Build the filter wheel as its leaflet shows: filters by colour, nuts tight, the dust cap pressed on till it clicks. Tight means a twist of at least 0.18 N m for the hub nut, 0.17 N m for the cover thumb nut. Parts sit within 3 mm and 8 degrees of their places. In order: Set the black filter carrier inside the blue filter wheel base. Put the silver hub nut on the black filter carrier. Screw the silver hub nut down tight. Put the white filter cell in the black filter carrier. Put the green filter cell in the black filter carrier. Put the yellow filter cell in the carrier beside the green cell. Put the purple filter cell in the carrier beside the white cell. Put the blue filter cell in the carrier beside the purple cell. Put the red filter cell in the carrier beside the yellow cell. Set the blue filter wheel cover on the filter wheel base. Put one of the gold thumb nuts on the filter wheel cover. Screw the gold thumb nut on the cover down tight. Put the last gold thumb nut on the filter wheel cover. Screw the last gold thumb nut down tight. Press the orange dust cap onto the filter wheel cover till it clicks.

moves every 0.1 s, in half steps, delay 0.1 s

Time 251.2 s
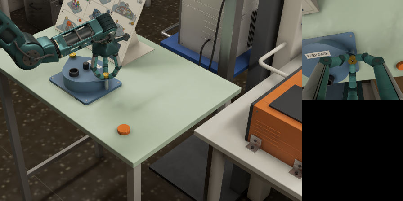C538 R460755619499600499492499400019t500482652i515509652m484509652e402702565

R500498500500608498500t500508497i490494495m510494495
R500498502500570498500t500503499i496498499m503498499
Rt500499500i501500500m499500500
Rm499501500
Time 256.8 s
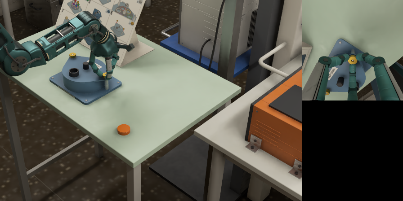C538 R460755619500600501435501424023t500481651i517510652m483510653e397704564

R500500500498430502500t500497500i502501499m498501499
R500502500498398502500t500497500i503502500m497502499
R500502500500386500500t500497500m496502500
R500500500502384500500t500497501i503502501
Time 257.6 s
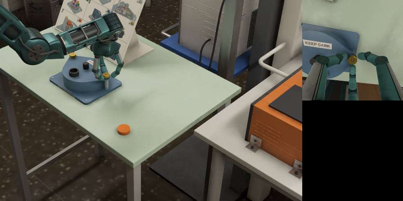C538 R460755619501600500561500421030t500477653i520512652m480512653e415693571

R500498502500454502500t500505500i496497500m505497500
Rt500502499i497498498m504498498
R498500498500500500500t500507497i491495496m510494495
R500500498500526500500m510494494
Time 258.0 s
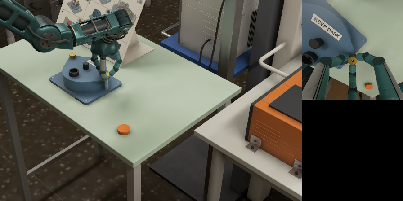C538 R460755619500600500582500443022t500481652i517510652m483510653e419689574

R500500500500570500500t500508497i491495496m511494495
R500498500500602500500t500508496i490494495m511494494
R500498500500614500500t500509496m512493494
R500498500500616498500t500510495i488493494m513492493
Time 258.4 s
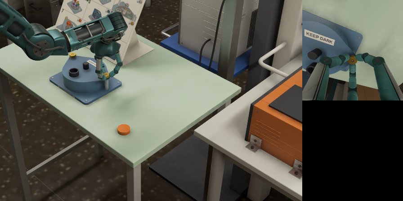C538 R460755619500600500543500410020t500482652i515509651m484509652e410698568

R498498500500616498500t500511495i487492493m515491492
R498498500500616498500t500512494i486492492m516491491
R498498500500614500500
R500498500500590498500t500506497i493496496m508495496
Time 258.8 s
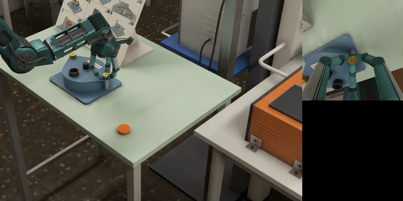C538 R460755619500600499462499408019t500482652i515509651m484509652e399703564

R500498502500546498500t500500501i500500501m500500501
Rt500499500i501500500m499500500
Rt500498500i501501500m499501500
R500500500500474500500t500498499i501501499m498501499
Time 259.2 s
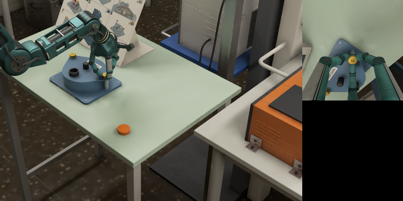C538 R460755619500600500435500424023t500481652i517510652m483510653e397704565

R498502498500430500500t500497499i502501499m498501499
R500502498500398502500t500495500i504502500m496502500
R500500500500386502500t500496501
R502498500500384500500t500497501i503502501m497502501
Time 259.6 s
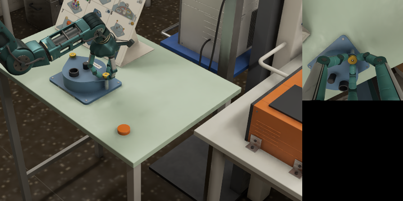C538 R460755619500600499482499402030t500476651i520511652m480512652e403701565

R502500500502384500500
R502500500502384502500t500505500i496498500m504497500
R500500500500384502500t500510500i491495500m510494500
R498500500500408502500i493496500m508496500
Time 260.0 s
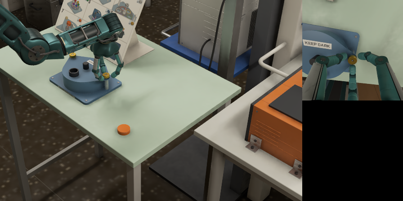C538 R460755619501600500561500421029t500477652i520512652m480512653e416693571

R498500502500454502500t500505498i493496497m507496497
R500502500t500512493i484491490m517490489
R500502500500500500500t500519488i475486482m526485481
R500500500500524500500t500519489
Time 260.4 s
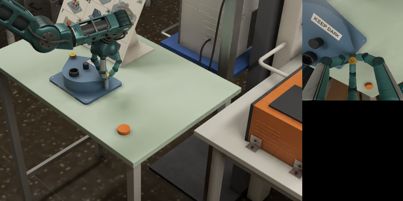C538 R460756619500600500582500443019t500482652i515509651m485509652e419689574

R500500500500570500500t500519489i476486483m525485482
R500498500500604500500
R500498500500614498500
R500498500500616498500
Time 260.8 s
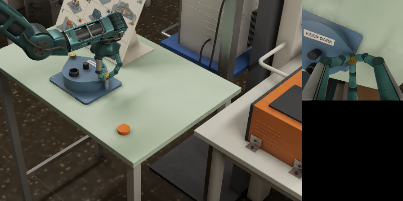C538 R460756619500600499543500410018t500483651i515508651m485509651e409698568

R500498500500616498500
R500498500500616500500
R498498500500616500500
R500498500502590498500t500510495i487493493m514492492
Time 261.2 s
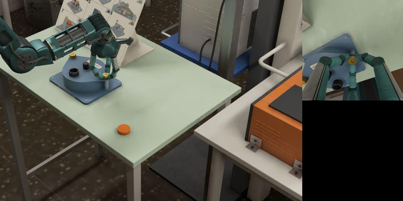C538 R460756619499600499461499408018t500483651i515508651m485509651e399703565

R500496500502546498500t500501500i499500500m501500500
Rt500499500i501500500m499500500
Rt500499500i501501500m499501500
R500498500498474500500t500498499i501501499m499501499
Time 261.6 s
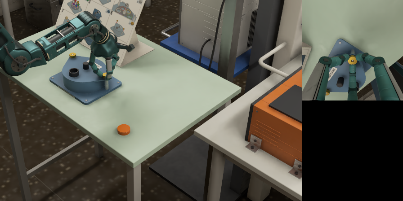C538 R460755619500600501435500424022t500481652i517510652m483510652e397704564

R498498500498430500500t500497499i502501499m499501499
R498500500500396500500t500496500i503502500m497501500
R500500500502386500500t500498500i502501500m498501500
R502500500502384500500t500498501i502501501m497502501
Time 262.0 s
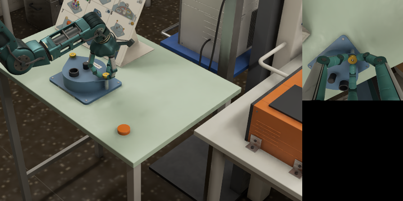C538 R459755619500600500483500402028t500477651i519511651m481511652e403702565

R502500500500384502500t500498501i502501501
R502500500500384502500t500502501i498499501m504498500
R500500500500384502500t500509501i492495501m509495500
R498500500500408502500t500508501i494496501m507496500
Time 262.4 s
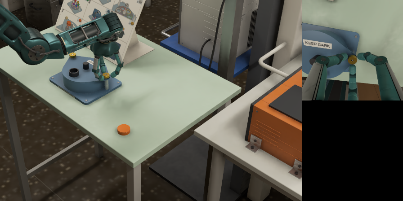C538 R460755619501600500561500421028t500477652i519511652m481511652e416693571

R500500502500454502500t500505498i493496497m507496497
R500502500500488500500t500512493i484491489m517490489
Rt500518488i476486482m525485481
R500500500500500500500t500519489i476486483m525485482
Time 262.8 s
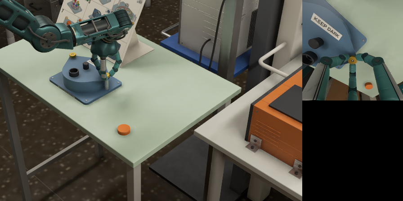C538 R460756619500600500582500443019t500482652i515509652m485509652e419690574

Rt500519489i475486483m526485482
hold
R500498500500526500500i475486482
R500500500500570500500
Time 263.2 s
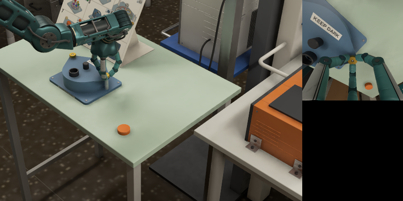C538 R460756619500600500582500442018t500482651i515509651m485509651e418690573

R500500500500602500500
R500498500500614498500
R500498500500616498500
R500500500500616498500
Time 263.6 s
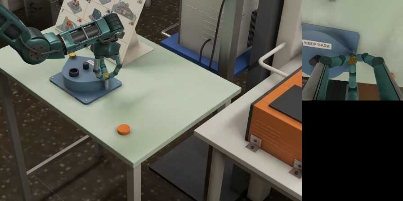C538 R460756619500600499523499403018t500482651i515508651m485509651e406700566

R500500500502616500500
R500498500502616498500
R500498502500590498500t500510495i487493493m514492492
R500498502500546498500t500501500i499500500m501500500
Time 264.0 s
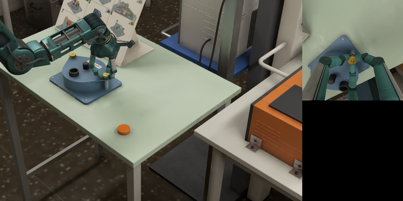C538 R460756619500600500445500416018t500482651i515508651m485509651e397704564

R500496500500514500500t500499500i501500500m499500500
Rt500498500i501500500m499500500
R500498500500478500500t500498499i501500499m499500499
R500500500500436500500t500498499i501501499m499501499
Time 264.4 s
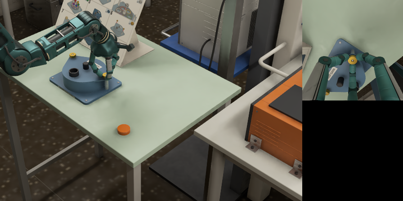C538 R460755619500600500437500423023t500480651i517510652m483510652e397704564

R500500500500406500500t500497500i503502499m497501499
R500500500500396500500t500498500i502501500
R500500500500394500500i503501501m497502501
R502500500500392502500t500498501i502501501
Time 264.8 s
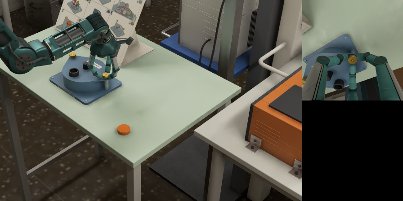C538 R459755619501600500497500400028t500477651i519511651m480511651e405701566

R502500500500394502500t500502501i498499501m503498501
R500500500500394500500t500508502i492496501m509495501
R500500500502416500500t500510501i491495501
R500500500500458502500t500505498i492496497m508496497
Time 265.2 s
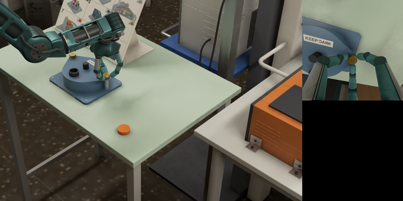C538 R460755619501600500567500426022t500481653i517510653m483510653e416693572

R500502500t500512492i483490489m518490488
Rt500517489i477487483m525486482
R500500500500522500500m523487484
R500500500500558500500i478488486
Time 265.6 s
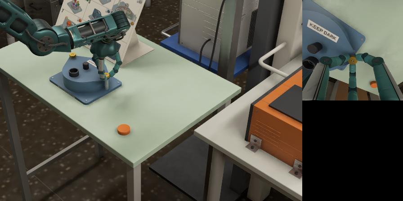C538 R460756619500600500573500432019t500482651i515509652m484509652e416692572

R500500498500586500500t500515492i480489487m522487486
R500498498500598498500t500513494i482490489m519489488
R500498500500600498500t500514493i481489488m520488487
R500500500500598498500t500517491i478488486m523487485
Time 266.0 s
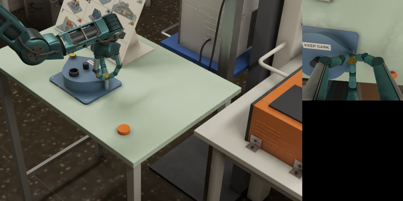C538 R460756619500600499521499402019t500482652i515509652m485509652e406700566

R500500502502576498500t500520489i476486484m525485483
R499498504502540498500t500522488i476486483m526484481
hold
Rm526484481
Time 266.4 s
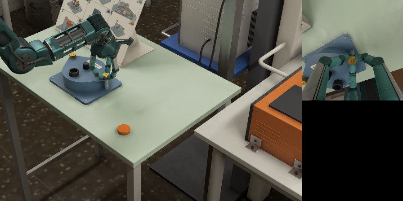C538 R460756619500600500478500402018t500482651i514508651m485509652e401702565

hold
hold
R500498502500516500500
R500498502500528500500
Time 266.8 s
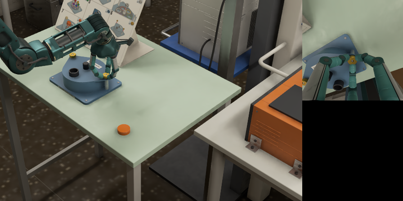C538 R460756619500600500475500403018t500482651i514508651m485509652e401703564

R500498502500522500500
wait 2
Rt500515492i481489488m520487487
Rt500505498i493496497m507495497
R500496502t500499500i501500500m499500500
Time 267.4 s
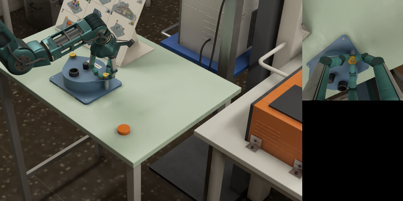C538 R460756619500600500466500406019t500482651i515509651m485509652e400703564

R500496500500496500500t500499500
R500498500500468500500t500498500i501500500m499501500
R500500500500436500500t500498499i501500499m499501499
R500500500500418500500t500495500i504502500m496503500
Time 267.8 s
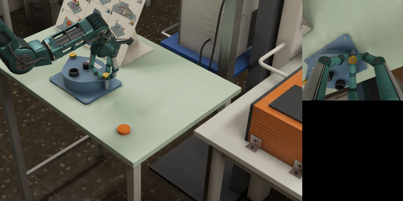C538 R460755619500600500488500401024t500480651i517510652m482510652e403702565

R500500498500416500500t500501501i501501500m502499500
R500500498500416500500t500508502i501501501
R500500500500422502500t500509501i501501501
R500502500500450502500t500500499m504498500
